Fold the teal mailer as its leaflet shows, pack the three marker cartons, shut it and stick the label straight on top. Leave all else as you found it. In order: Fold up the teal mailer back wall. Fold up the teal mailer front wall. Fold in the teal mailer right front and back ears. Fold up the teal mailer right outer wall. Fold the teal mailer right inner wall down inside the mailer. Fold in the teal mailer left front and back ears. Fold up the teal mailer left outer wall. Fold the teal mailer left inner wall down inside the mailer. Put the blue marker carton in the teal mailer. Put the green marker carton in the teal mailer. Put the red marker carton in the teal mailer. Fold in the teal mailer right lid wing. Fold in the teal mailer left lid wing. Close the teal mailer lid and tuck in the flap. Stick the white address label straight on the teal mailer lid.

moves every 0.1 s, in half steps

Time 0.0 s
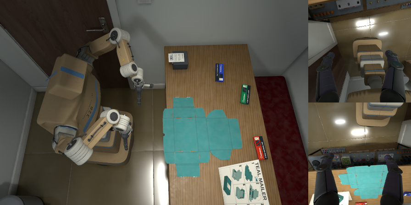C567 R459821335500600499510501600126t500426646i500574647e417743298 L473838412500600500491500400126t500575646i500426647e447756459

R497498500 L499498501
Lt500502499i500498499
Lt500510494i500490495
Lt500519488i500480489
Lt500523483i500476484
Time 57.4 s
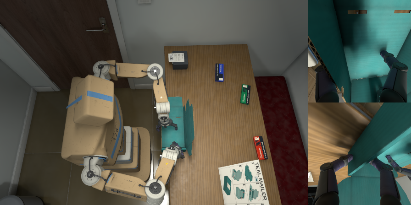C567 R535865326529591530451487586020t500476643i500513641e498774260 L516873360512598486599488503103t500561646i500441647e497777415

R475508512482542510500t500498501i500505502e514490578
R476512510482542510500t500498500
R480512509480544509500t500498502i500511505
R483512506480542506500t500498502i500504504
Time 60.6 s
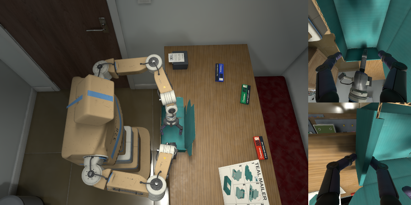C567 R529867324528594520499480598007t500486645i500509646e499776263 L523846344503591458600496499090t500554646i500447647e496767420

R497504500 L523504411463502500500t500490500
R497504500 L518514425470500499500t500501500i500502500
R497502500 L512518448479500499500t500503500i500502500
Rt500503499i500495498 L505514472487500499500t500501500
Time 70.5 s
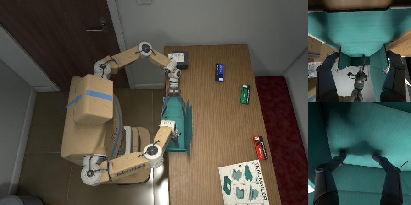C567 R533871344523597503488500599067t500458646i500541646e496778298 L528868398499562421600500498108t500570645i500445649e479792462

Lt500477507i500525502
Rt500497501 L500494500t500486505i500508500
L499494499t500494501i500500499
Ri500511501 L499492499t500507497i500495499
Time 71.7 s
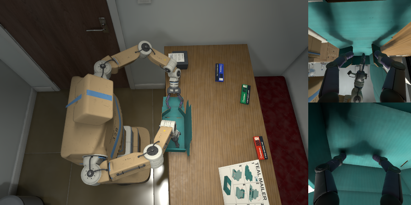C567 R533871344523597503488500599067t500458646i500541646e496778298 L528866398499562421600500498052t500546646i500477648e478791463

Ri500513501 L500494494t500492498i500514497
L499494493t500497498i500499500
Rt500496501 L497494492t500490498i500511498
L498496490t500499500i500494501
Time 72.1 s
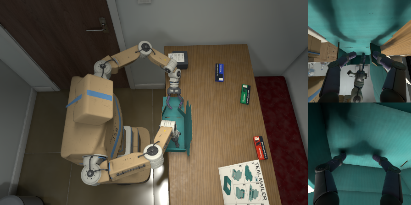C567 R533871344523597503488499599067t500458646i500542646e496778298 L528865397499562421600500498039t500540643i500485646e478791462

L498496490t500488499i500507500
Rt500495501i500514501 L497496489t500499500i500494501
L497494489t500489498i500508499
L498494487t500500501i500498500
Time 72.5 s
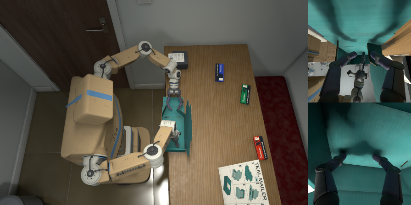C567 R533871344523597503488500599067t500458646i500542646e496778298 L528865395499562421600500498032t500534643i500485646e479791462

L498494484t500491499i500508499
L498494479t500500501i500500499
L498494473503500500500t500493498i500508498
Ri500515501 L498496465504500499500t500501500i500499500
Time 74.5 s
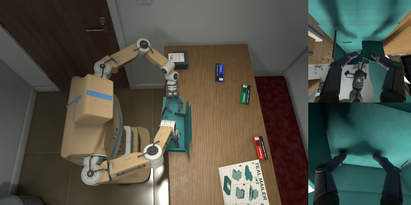C567 R533871344523597503488500599069t500457646i500543646e496778299 L526861392508564424600496507033t500536644i500487646e474789468

L467482560498454482500t500507502i500485500
L464484554498450479500t500516502i500476500
L462490547497450477500t500505501i500488499
L461504537494454475500t500514500i500476499
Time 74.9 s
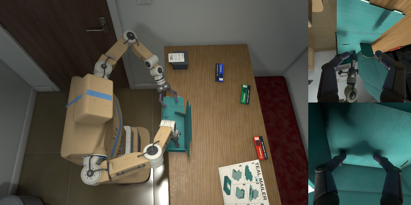C567 R533871344523597503488500599069t500457646i500543646e496778298 L520859404542560432590482540068t500549646i500464647e452790482

L462518527490456473500t500507500i500483499
R496518496499500501500i500515501 L462534519490460473500t500516500i500472497
L463552515491462475500t500506500i500482498
L476552510490468479500t500510501i500477497
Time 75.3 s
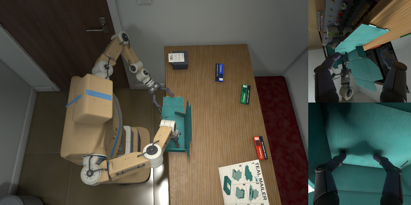C567 R533871344523597503488500599070t500457646i500544646e496778299 L514864410569546444571472565107t500564646i500440645e441796485

L485556507486474486500t500503500i500486498e507570473
Ri500514501 L500550500486482492500t500505500i500487498
L516540496489486494500t500501499i500493499
Ri500513501 L535526493491490497500t500496499i500498500
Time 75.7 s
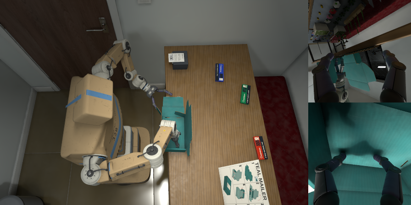C567 R533871344523597503488500599070t500457646i500544647e496778298 L514873411579537451559475577126t500569647i500424644e443808480

L547510492496494499500t500495500i500506503
L532500495t500497500i500511503
Lt500501500i500510503
hold
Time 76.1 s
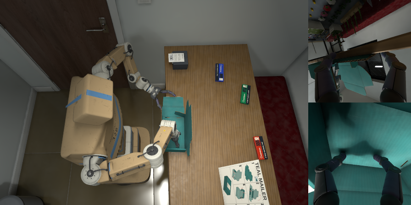C567 R533871344523597503488500599070t500457646i500544647e496778298 L520875411581535453557476579115t500564646i500432646e446810477

Rt500494500i500512501 Li500503500
hold
hold
hold
L500500497
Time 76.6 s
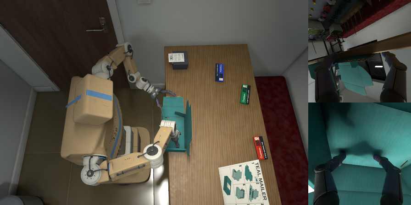C567 R533871344523597503488499599070t500457646i500543647e496778298 L520875411581535453557476579113t500565646i500435646e446810477

Ri500511501
Rt500495501
hold
hold
L500470497497502503500
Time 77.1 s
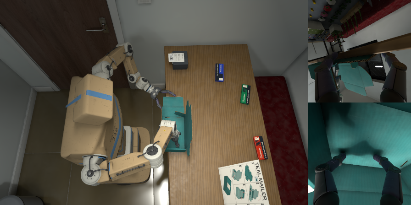C567 R533871344523597503488500599070t500457646i500543647e496778298 L520875411581536453557476579113t500565646i500435646e446811477

Rt500501500i500499500 L504446496494506506500t500499500i500501500
Rt500506500i500491500 L514436486490518507500t500495501i500509502
Rt500510499i500485499 L524438473483530512500t500494501i500512502
Rt500511499 L532446467476538519500i500511502
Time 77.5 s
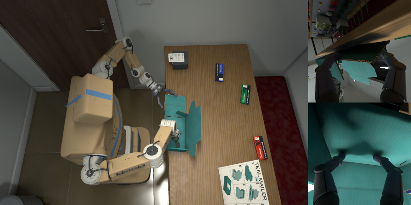C567 R534869345524597504489498599070t500456646i500542644e497777298 L522866408570537439569484570104t500561647i500440647e446802481

Rt500510499i500488501 L538454464472542526500t500497500i500509501
Rt500507500i500492502 L538460461468540533500t500497500i500508501
R500498497500500500500t500506501i500494504 L500498497500500500500i500508501
R497500497500500500500 Lt500495500i500510501
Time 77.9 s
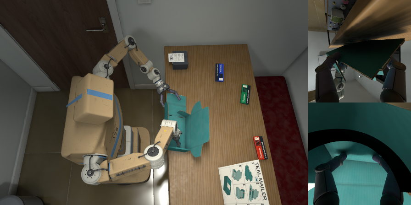C567 R535867345524597506490497599064t500459646i500540644e497776296 L526863405555536425582496557098t500557647i500443647e451799480

Rt500503500 Lt500494500i500513501
R493500499 Lt500492500i500512500
Ri500498500 Lt500492500i500513500
Rt500498500i500502500 Lt500492499i500514499
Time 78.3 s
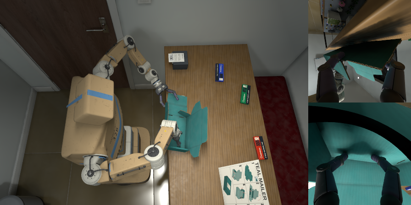C567 R535867345525597506490496599058t500462646i500537646e497776297 L524864406560538429578492562076t500548647i500455648e449799481

Rt500495500i500506500 Lt500505499i500494499
Ri500507501 Lt500507499i500489499
Ri500507501 Li500487499
Li500491499
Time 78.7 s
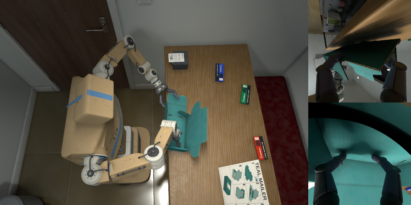C567 R535868345525597506490497599065t500457646i500539646e497776297 L524864406560538429578492562089t500553646i500447647e449799481

Ri500508501 Li500493499
Rt500501500i500501501 L497498497501498499500t500503500i500492499
R494506497496498501500t500505500i500493500 L492504503507488493500
R494508497493496504500t500507500i500490500 L486512509511480486500t500507500i500491499
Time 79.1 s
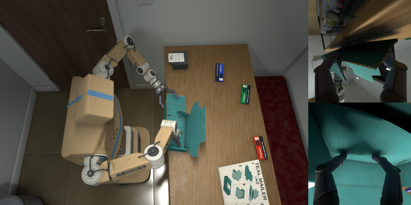C567 R535868345524597505489498599062t500460646i500539646e497776297 L524865407564538433575488565099t500556646i500439646e448800481

R493510496493496504500t500501500i500501501 L485518510511476486500t500505500
R493512493494498503500t500497500i500503501 L486518511511476489500t500507500i500493499
R493512490i500505501 L486520511507478493500
R491512492496500501500i500504501 L486522511504480496500t500506500i500495500
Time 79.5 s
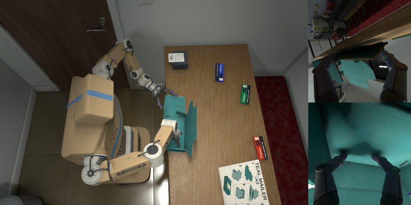C567 R534870345522597503488500599064t500459646i500540646e496778299 L522870410577536447562478575116t500564646i500430645e445805480

R491514494i500504501 L487524510501480496500t500505500i500497501
R491514494 L487520510500480497500t500504500i500498501
R491514494 L489514506499484499500i500502502
R491518494i500503502 L493508501500490500500i500504502
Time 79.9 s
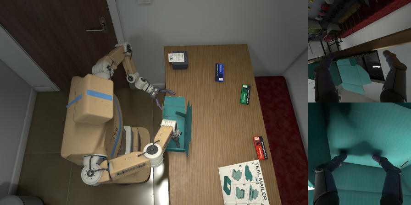C567 R534871344523597503488500599065t500459645i500541646e496779299 L520874412583535457552476582124t500568646i500428646e444811478

R490520496t500500501 Li500504501
R490522496 L499500499500498500500i500504500
hold
R491522494i500503503 Li500501500
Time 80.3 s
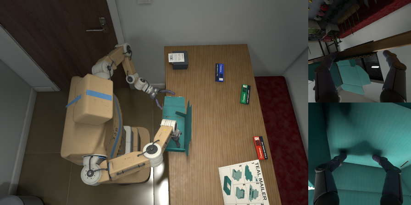C567 R534871345523597502488500599065t500459646i500541646e496779300 L519875412584535458551476583119t500568646i500432646e444812477

hold
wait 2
Ri500503503
L500496500
hold
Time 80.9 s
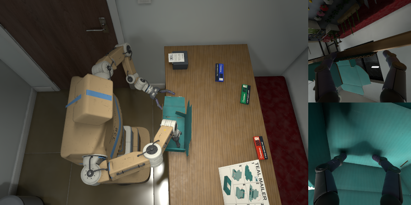C567 R534871345523597503488500599065t500459646i500540646e496779300 L520874412584535458551476583119t500568646i500432646e444812477

hold
L501492499500502500500
Rt500501501i500504503 L508472500497506503500
L517452500494514503500t500497500i500501500
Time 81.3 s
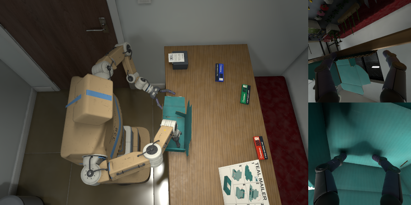C567 R534871345523597503488500599065t500458646i500540646e496779299 L520873412583536456553477582120t500568646i500431646e444810478

L528442491492526506500t500494502i500511503
L534438480485536510500t500493502i500515504
Ri500505503 L534446471480542517500t500494502i500516504
R500498497500500500500i500506504 L496504501503494497500t500495501i500515503
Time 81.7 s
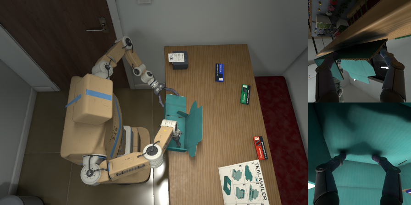C567 R535869345524597505489498599065t500457647i500539645e497778298 L524865410568538437571484568108t500561648i500436648e446801481

Rt500503500 Lt500496500i500514502
Rt500501500i500506503 Lt500495500i500513501
Rt500500499i500499499 L497492497t500494500i500511500
Ri500498499 Lt500492500i500513500
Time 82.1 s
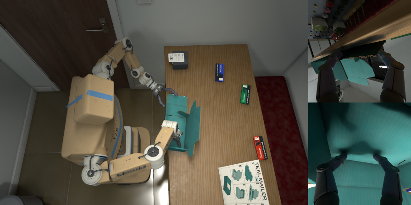C567 R535869345524597506489497599068t500460647i500544649e497778297 L523868411576537446564478574090t500555648i500448649e444804481

Ri500497498 Lt500491499i500514499
L499496499499498501500t500508498i500488498
Ri500496499 Li500482497
Li500479496
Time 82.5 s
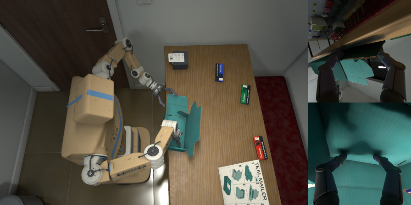C567 R535869345523597505489497599066t500459646i500542646e497778298 L523868412576537446563479575095t500557647i500445648e444804481

Ri500497500 Lt500504499i500486496
Ri500497500
hold
R497500497t500498500i500499501 L496502499501498499500t500503500i500496500
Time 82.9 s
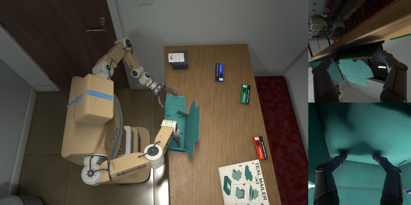C567 R535869345523597505489498599065t500459646i500541646e497778298 L523868411576537446563479575111t500561646i500433644e444804481

R494504497496500501500i500500501 L493512501501496496500i500498500
R493508499493500501500t500498500 L487520502503494494500t500503500i500499501
R493512499i500501501 L482520502506494494500i500501501
R493514496496500501500 L473512502506498494500i500502501
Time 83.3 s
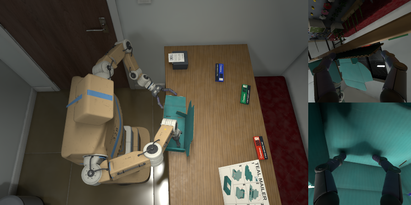C567 R534871346523597503489500599066t500457646i500540646e496779300 L521871412579535450560475576117t500564646i500430645e444807479

R493514496i500502501 L465506502507504496500i500503501
R493516496i500503501 L462498502507508499500t500497501i500508503
R493520496i500503502 L469488498506510503500t500488502i500521504
Ri500504502 L482476496506514506500t500480502i500533503
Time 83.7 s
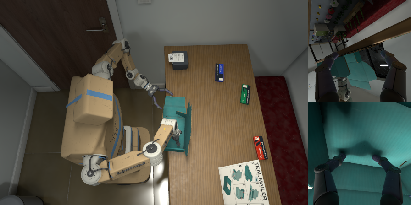C567 R534871346523597502489500599066t500457645i500540645e495779301 L514871412577537448562471572104t500560647i500439648e441805481

R494520494t500500501 L493466493507518510500t500500499i500501499
Ri500505503 L500466489507522513500t500501498i500496497
Ri500506503 L501474484507528515500t500504499i500501498
L503484480506536517500t500490501i500521498
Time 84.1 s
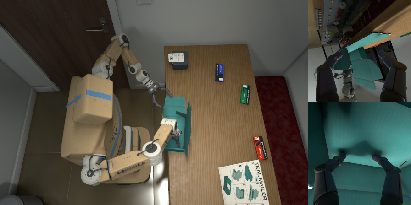C567 R534871346523597502489500599066t500457646i500540645e495780301 L513866410565545439575473560089t500555646i500449647e441797484

Ri500507503 L505492480504542518500t500495500i500502500
L505496477504546521500t500495499i500499499
Ri500508503 L507498476506548523500
Ri500509503 L507498476506548523500t500501499i500505499e575490472
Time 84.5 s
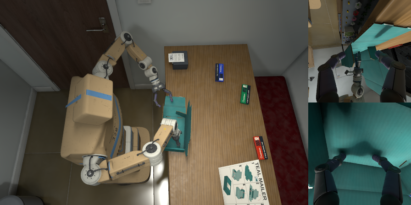C567 R534871346523597503489500599066t500457646i500540646e495779301 L514866405537554425593483534076t500548646i500455647e449794483

Rt500500501 L507498476506546523500t500492500i500519498e583488464
Ri500510503 L505498474504546521500t500497500i500505500
L507498473504546521500t500497500i500503500
Rt500499501i500511503 L505498477504536516500t500486498i500515497
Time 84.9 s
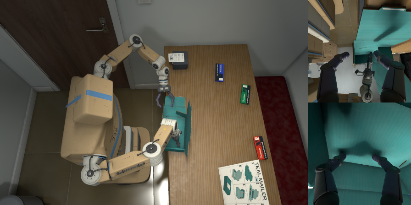C567 R534871346523597503489500599066t500457646i500540646e495779301 L514866401503559420600497502063t500544646i500465646e466792474

L504496487503518508500t500496500i500498501
R493522496i500512502 Li500497501
Ri500513502 Lt500502501i500491502
hold
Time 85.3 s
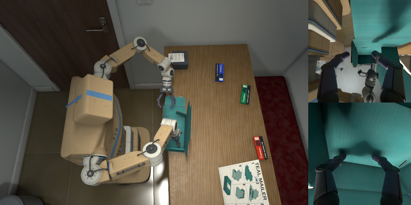C567 R534871346523597503489500599066t500457647i500540647e495779301 L514866399495560420600501494057t500539646i500465647e471791470

Rt500499500i500514501 Li500498500
hold
Ri500515501 L507498496501502499500
Rt500498500 L524498490504504499500
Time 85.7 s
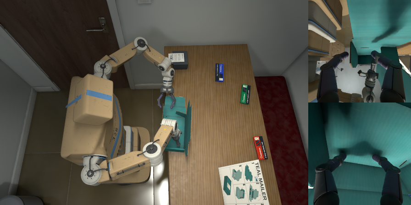C567 R534871345523597503489500599066t500458646i500541646e496779301 L516866399494561421600500493057t500538646i500463647e471791470

Ri500515501 L537498485504504499500
Ri500516501 L542498485
L539496485500502500500
Rt500497501 L539494483
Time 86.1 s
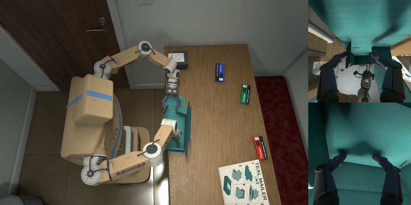C567 R534871345523597503489500599066t500458646i500541646e496779301 L524866396492561421600500491059t500538646i500462647e478791462

Ri500516502 L534492477501500499500
Ri500517502 L528490471
Rt500496500i500517501 L521490467
Rt500496500i500518501 L511492460503500500500i500503500
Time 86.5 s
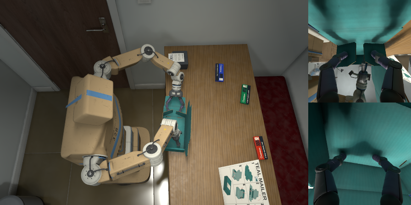C567 R534871345523597503489500599066t500458646i500541646e496779301 L529865391493562422600500491060t500538646i500461647e483791456

L502494455506498500500
Rt500496501i500519501 L495494453507498499500i500503500
L492496456507500499500t500503500i500500499
Ri500520501 L492496456507500499500
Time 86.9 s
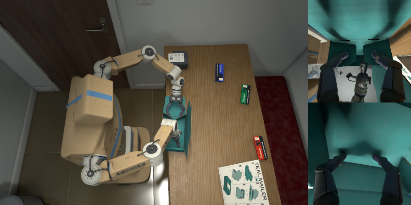C567 R534871345523597503489500599066t500458646i500541646e496779301 L529864382493566425600500491058t500539646i500464646e485791453

L494498455506500500500t500508500i500493500
L494498452506500500500t500508499i500492500
Rt500495500i500521500 L495500456506500500500t500510499i500489500
L495500462504500499500i500491500
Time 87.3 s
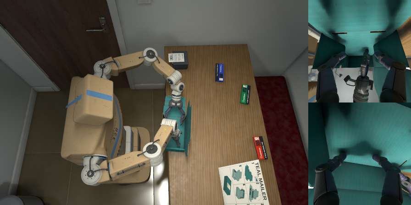C567 R534871345523597503489500599066t500458646i500541646e496779301 L528864373493569428600500491075t500548645i500456646e487791449

L498498487t500502500i500495500
Rt500494501i500522501 L500496525t500499500i500501500
Ri500522500 L503492557496498501500t500487500i500518499
L505490572493500501500t500477498i500534494
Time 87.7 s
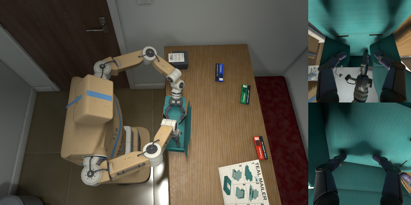C567 R534871345523597503489500599066t500458646i500541646e496779301 L529864379494568427600500491062t500541645i500463646e486790451

Rt500493501 L504490574493496499500t500475497i500533493
L499486575493490496500t500491499i500512498
Ri500523500 L488484569494478492500t500502500i500497501
Rt500492500 L480482567496464484500t500513503i500483505
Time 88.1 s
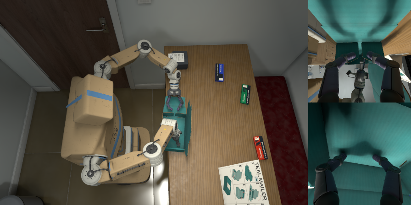C567 R534871345523597502489500599066t500458646i500541646e495779301 L528861394505565424600495503030t500528644i500481643e478790463

L471482564497454480500i500482504
L468482561497448477500t500521502i500472503
Ri500524500 L467490551494450477500t500508500i500487501
L464502540493452476500t500515500i500482500
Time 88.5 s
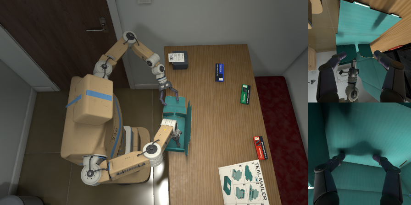C567 R534871345523597503489500599070t500455646i500542646e496779300 L523859407541559431591481537071t500545646i500457647e454791481

Rt500496500 L464516529490456473500t500505500i500493500
L462528522487460473500t500514500i500485500
Rt500497500i500525499 L466540517487464476500t500508500i500491500e470536499
L475548514486466480500t500511499i500489499
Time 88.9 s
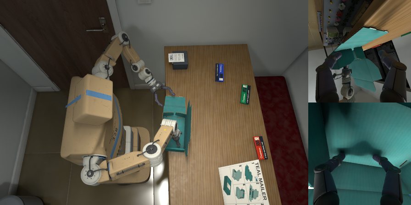C567 R534871345523597503489499599070t500455646i500542646e496779300 L517865412568545442573471562098t500558647i500443647e442795485

R493522499t500498501 L487552510483472486500i500493499
L499554504483478492500t500506500i500493500
L516544498487482496500t500505500i500493500
L535524493492488500500
